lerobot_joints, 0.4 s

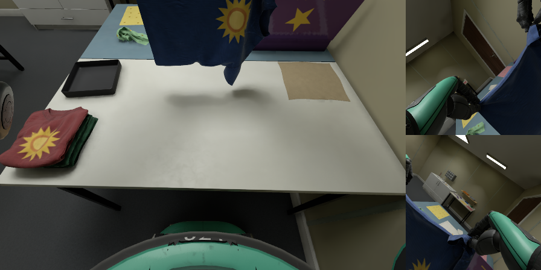R joints 120 42 -87 84 74 -50 33, 664 -122 1277, 47 17 -87, 82 29 50, 0, tips 14 39 124, 21 52 126, 4 51 125, -12 47 122, -28 49 109. L joints 75 30 -25 89 47 -73 8, 665 169 1230, 47 -18 -86, -81 31 -50, 0, tips 16 -38 125, 22 -49 125, 8 -47 126, -13 -47 122, -27 -49 110. Torso joints 258. Base. Head 0 51. Camera 122 0 1298, 54 0 -84, 0 -100 0
{"right_j1.pos": 119.5, "right_j2.pos": 42.3, "right_j3.pos": -86.6, "right_j4.pos": 84.5, "right_j5.pos": 74.1, "right_j6.pos": -50.1, "right_j7.pos": 32.6, "right_grip.pos": 0, "right_thumb_x.pos": 13.8, "right_thumb_y.pos": 39.4, "right_thumb_z.pos": 124.2, "right_index_x.pos": 21.4, "right_index_y.pos": 51.8, "right_index_z.pos": 126.1, "right_middle_x.pos": 4.3, "right_middle_y.pos": 50.6, "right_middle_z.pos": 125.2, "right_ring_x.pos": -12.4, "right_ring_y.pos": 47.3, "right_ring_z.pos": 122.0, "right_little_x.pos": -27.8, "right_little_y.pos": 48.8, "right_little_z.pos": 108.9, "left_j1.pos": 74.6, "left_j2.pos": 29.7, "left_j3.pos": -25.1, "left_j4.pos": 89.1, "left_j5.pos": 47.3, "left_j6.pos": -73.0, "left_j7.pos": 8.5, "left_grip.pos": 0, "left_thumb_x.pos": 16.0, "left_thumb_y.pos": -37.7, "left_thumb_z.pos": 125.2, "left_index_x.pos": 22.2, "left_index_y.pos": -49.4, "left_index_z.pos": 125.4, "left_middle_x.pos": 7.6, "left_middle_y.pos": -47.3, "left_middle_z.pos": 125.9, "left_ring_x.pos": -12.8, "left_ring_y.pos": -47.2, "left_ring_z.pos": 121.6, "left_little_x.pos": -27.3, "left_little_y.pos": -49.3, "left_little_z.pos": 109.6, "t1.pos": 258.4, "forward.pos": 0.0, "left.pos": 0.0, "turn_left.pos": 0.0, "pan.pos": 0.0, "tilt.pos": 51.1}

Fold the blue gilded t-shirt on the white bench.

{"right_j1.pos": 119.4, "right_j2.pos": 38.6, "right_j3.pos": -85.2, "right_j4.pos": 77.1, "right_j5.pos": 75.9, "right_j6.pos": -48.9, "right_j7.pos": 28.3, "right_grip.pos": 0, "right_thumb_x.pos": 19.3, "right_thumb_y.pos": 70.3, "right_thumb_z.pos": 109.0, "right_index_x.pos": 18.8, "right_index_y.pos": 31.8, "right_index_z.pos": 116.9, "right_middle_x.pos": 4.9, "right_middle_y.pos": 42.3, "right_middle_z.pos": 120.7, "right_ring_x.pos": -12.4, "right_ring_y.pos": 48.1, "right_ring_z.pos": 121.9, "right_little_x.pos": -27.6, "right_little_y.pos": 49.2, "right_little_z.pos": 108.7, "left_j1.pos": 78.0, "left_j2.pos": 27.5, "left_j3.pos": -25.7, "left_j4.pos": 84.2, "left_j5.pos": 45.7, "left_j6.pos": -70.9, "left_j7.pos": 7.8, "left_grip.pos": 0, "left_thumb_x.pos": 18.9, "left_thumb_y.pos": -72.1, "left_thumb_z.pos": 109.2, "left_index_x.pos": 18.2, "left_index_y.pos": -30.0, "left_index_z.pos": 116.6, "left_middle_x.pos": 5.3, "left_middle_y.pos": -38.9, "left_middle_z.pos": 120.7, "left_ring_x.pos": -12.7, "left_ring_y.pos": -47.6, "left_ring_z.pos": 121.6, "left_little_x.pos": -27.2, "left_little_y.pos": -49.2, "left_little_z.pos": 109.5, "t1.pos": 258.4, "forward.pos": 0.0, "left.pos": -0.1, "turn_left.pos": 0.0, "pan.pos": 0.0, "tilt.pos": 51.0}
